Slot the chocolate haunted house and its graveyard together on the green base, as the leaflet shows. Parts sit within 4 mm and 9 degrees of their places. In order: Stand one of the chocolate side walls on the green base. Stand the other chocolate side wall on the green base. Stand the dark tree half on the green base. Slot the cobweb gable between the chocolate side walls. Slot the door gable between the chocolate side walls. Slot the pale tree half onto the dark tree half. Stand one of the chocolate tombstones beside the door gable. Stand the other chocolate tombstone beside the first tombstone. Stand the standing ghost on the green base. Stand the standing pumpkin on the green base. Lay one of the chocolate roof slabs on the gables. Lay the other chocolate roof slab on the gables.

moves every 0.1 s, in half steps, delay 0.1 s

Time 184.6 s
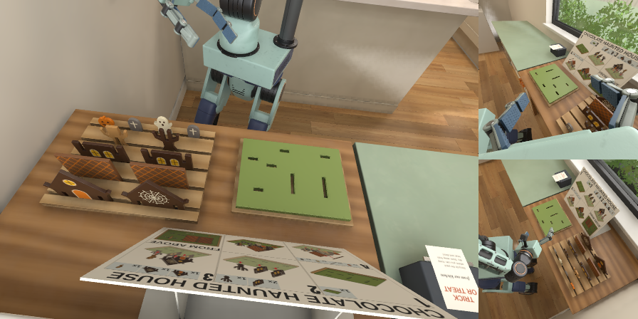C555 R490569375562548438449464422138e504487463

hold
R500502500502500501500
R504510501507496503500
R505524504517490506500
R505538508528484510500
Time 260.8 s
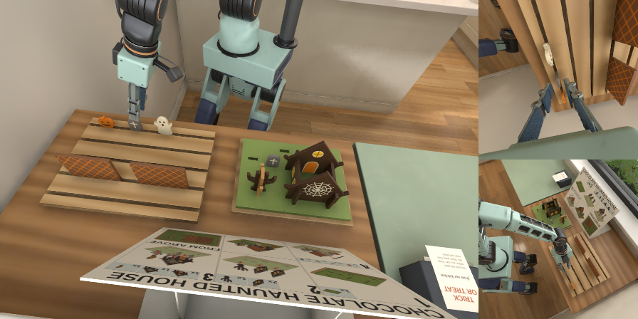C555 R437612366469595503490499401030e494491424

hold
hold
hold
R490532503
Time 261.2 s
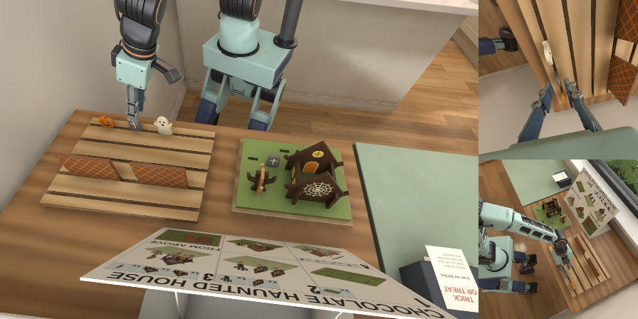C555 R437613366468595502490499400030e493492423

R481560506
R482554504
R489526502
R497510501499500502500
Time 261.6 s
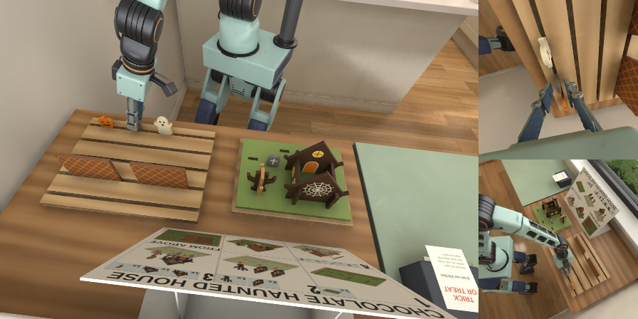C555 R433623366468595503490500400030e490494417

hold
hold
R500498500500500500470
hold
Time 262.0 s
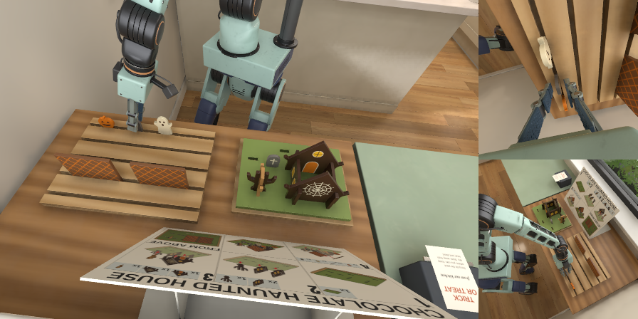C555 R433623366468595503490499400030e490495416

R500500500
hold
hold
hold
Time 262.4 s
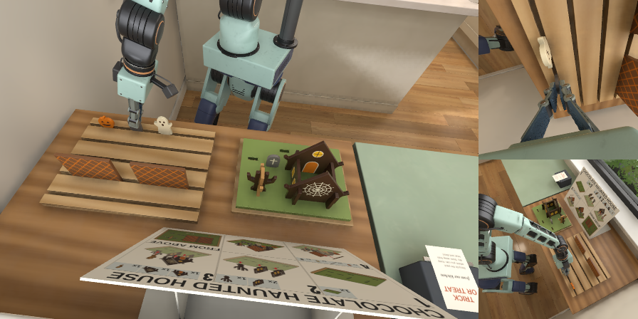C555 R433623366468595503490499400007e490495416

hold
hold
R500468500
R503434499
R515414495
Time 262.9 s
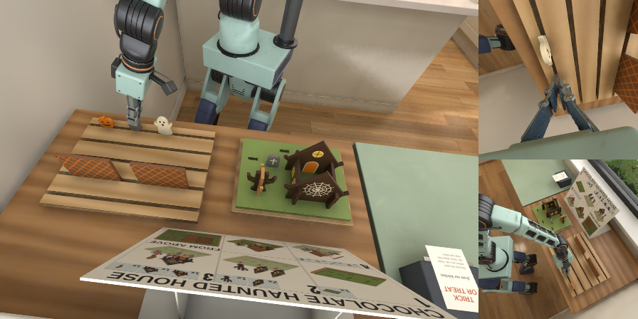C555 R434616366467595502490499400007e492493421

R531418492
R558434483
R584454476
R600476473
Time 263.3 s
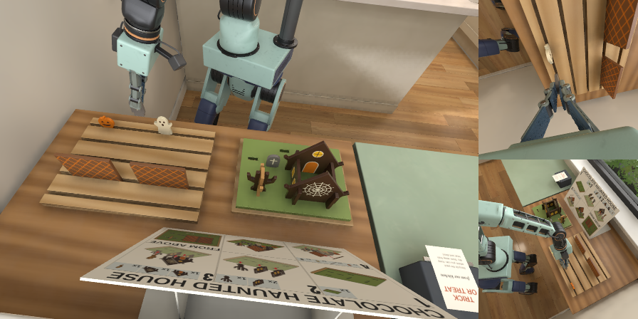C555 R443602364467595502490499401007e496490428

R604492473
R604504473
R602510472
R602514472
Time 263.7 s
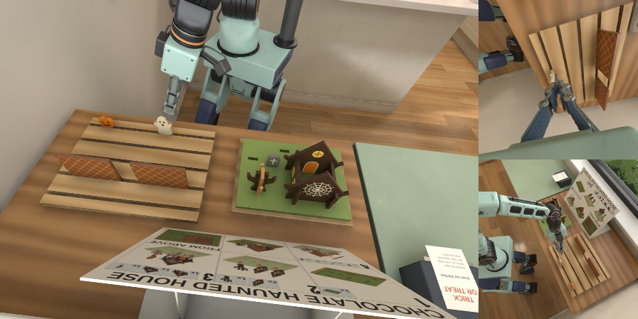C555 R466601357467594502490499401007e501489430

R604516473501500498500
R602520472
R602522472
R600524473
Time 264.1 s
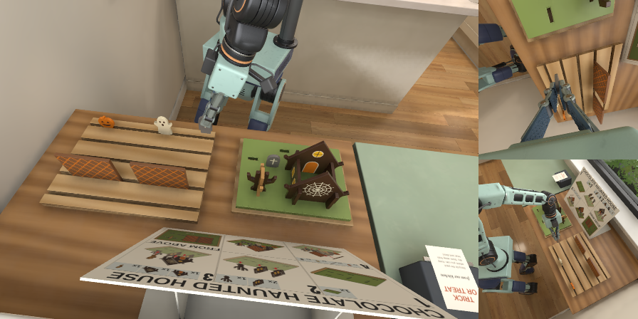C555 R491605350467595503490499401007e506491421

R599528475
R595532474
R588534475
R568534483e516522457
